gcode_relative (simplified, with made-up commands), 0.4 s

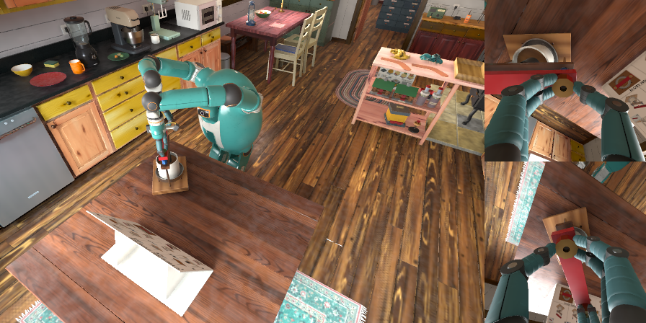R 449 57 1165, 0 1 -100, -72 69 1, 22, tips 0 -20 145, 12 19 146, -12 19 146. L 547 221 1166, 0 -1 -100, 59 81 0, 22, tips 0 19 145, 12 -19 146, -12 -22 146. Base. Camera 918 1054 1898, -53 -52 -67, -72 70 3

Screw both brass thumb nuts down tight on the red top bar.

T1 G91 G1 X-0.4 Y-0.2 Z-0.1 A-0.2 B0.0 C-22.9 S7.7
T2 G91 G1 X0.7 Y-0.6 Z-0.1 A-0.1 B0.0 C-22.8 S7.3
